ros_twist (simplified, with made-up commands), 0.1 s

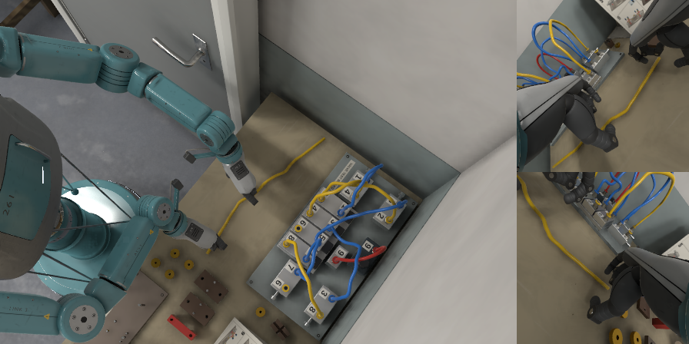R 508 -35 23, 0 0 -100, 91 -41 0, 35, tips 16 12 111, 15 81 112, 6 43 74. L 592 99 69, 0 0 -100, -69 72 0, 35, tips 15 -12 111, 15 -81 112, 6 -43 74. Base. Camera 679 -208 1406, -4 26 -97, 100 9 -1

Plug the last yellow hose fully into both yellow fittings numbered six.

right_twist: {linear: {x: 0.002, y: 0.011, z: -0.051}, angular: {x: 0.00, y: 0.00, z: 0.00}}
right_gripper: {position: 0.033}
right_thumb: {thumb_x: 0.000, thumb_y: -0.008, thumb_z: -0.014}
right_index: {index_x: 0.000, index_y: 0.016, index_z: -0.014}
right_middle: {middle_x: 0.000, middle_y: 0.000, middle_z: 0.000}
left_twist: {linear: {x: 0.000, y: 0.000, z: 0.000}, angular: {x: 0.00, y: 0.00, z: 0.00}}
left_gripper: {position: 0.035}
left_thumb: {thumb_x: 0.000, thumb_y: 0.000, thumb_z: 0.000}
left_index: {index_x: 0.000, index_y: 0.000, index_z: 0.000}
left_middle: {middle_x: 0.000, middle_y: 0.000, middle_z: 0.000}
cmd_vel: {linear: {x: 0.000, y: 0.000}, angular: {z: 0.00}}
